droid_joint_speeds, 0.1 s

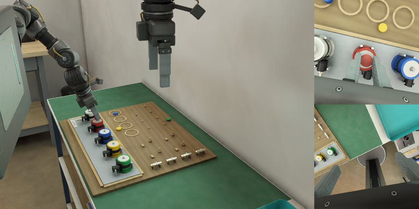R joints 151 -4 -135 103 -29 50 -160, 456 -30 1308, 0 0 -100, 0 -100 0, 110. L joints 67 95 -114 114 -25 -23 -70, 304 587 913, 33 8 -94, 25 -97 0, 22. Torso joints 872. Base. Camera 317 -689 1539, 18 89 -42, 98 -21 -1

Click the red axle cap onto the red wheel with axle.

[-0.01, -0.01, -0.01, -0.01, 0.00, 0.01, -0.01, 0.00, -0.05, -0.05, -0.05, -0.06, 0.11, 0.01, -0.02, 1.00, 0.000, 0.000, 0.000, 0.00]
